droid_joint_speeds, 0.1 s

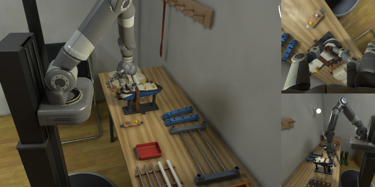R joints -4 34 51 126 -56 46 -72, 342 315 193, 0 0 -100, -84 55 0, 28, tips 0 -27 176, 30 122 159, 0 25 178, -30 124 158. Torso joints 825. Base. Camera 305 -910 937, 8 84 -54, 100 -8 2

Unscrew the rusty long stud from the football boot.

[-0.10, -0.04, -0.13, -0.01, 0.11, -0.07, 0.61, 0.88, 0.000, 0.026, 0.000, 0.000, 0.000, 0.000, 0.000, -0.023, 0.001, 0.000, 0.000, 0.000, 0.000, 0.000, 0.000, 0.00]
